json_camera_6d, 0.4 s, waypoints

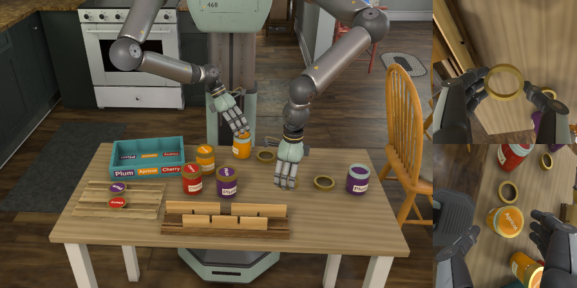R 82 -57 1530, 46 87 17, 18 9 -98, 90, tips 0 -55 145, 23 53 147, 0 53 147, -23 53 147. L 229 109 1277, 0 85 53, 40 -48 78, 64, tips 0 40 144, 23 -35 147, 0 -42 146, -23 -36 147. Base. Camera 1703, -2 -84 -55
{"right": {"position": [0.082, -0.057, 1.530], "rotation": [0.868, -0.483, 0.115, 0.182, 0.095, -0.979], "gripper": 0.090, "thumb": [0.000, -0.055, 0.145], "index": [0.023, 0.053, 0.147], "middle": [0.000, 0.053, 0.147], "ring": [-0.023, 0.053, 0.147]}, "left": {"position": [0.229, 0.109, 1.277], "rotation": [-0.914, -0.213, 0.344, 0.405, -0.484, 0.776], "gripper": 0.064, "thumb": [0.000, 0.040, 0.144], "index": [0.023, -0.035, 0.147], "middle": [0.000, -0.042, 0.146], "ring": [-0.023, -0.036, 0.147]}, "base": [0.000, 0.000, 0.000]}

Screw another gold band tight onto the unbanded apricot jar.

{"right": {"position": [0.068, -0.056, 1.537], "rotation": [0.739, -0.636, -0.222, -0.208, 0.097, -0.973], "gripper": 0.091, "thumb": [0.000, -0.055, 0.145], "index": [0.023, 0.053, 0.147], "middle": [0.000, 0.053, 0.147], "ring": [-0.023, 0.053, 0.147]}, "left": {"position": [0.201, 0.068, 1.327], "rotation": [-0.870, -0.263, 0.418, 0.493, -0.460, 0.738], "gripper": 0.049, "thumb": [0.000, 0.002, 0.132], "index": [0.023, -0.014, 0.142], "middle": [0.000, -0.017, 0.142], "ring": [-0.023, -0.016, 0.143]}, "base": [0.000, 0.000, 0.000]}
